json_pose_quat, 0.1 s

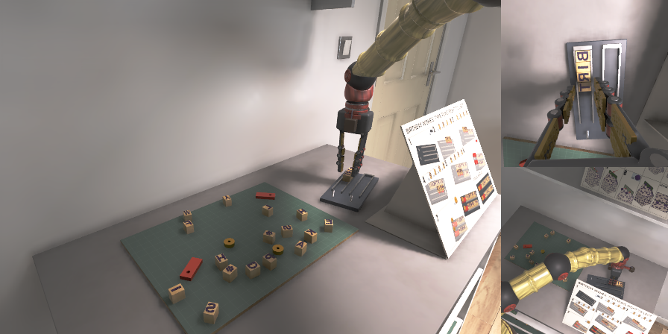R 624 -512 63, 0 0 -100, -100 -8 0, 34. Base. Camera 307 345 445, 59 -70 -40, -77 -64 -1
{"arm": {"position": [0.624, -0.512, 0.063], "rotation": [0.000, 0.736, -0.677, 0.002], "gripper": 0.034}, "base": [0.000, 0.000, 0.000]}

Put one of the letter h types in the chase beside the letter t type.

{"arm": {"position": [0.624, -0.487, 0.071], "rotation": [0.000, 0.721, -0.692, 0.001]}}
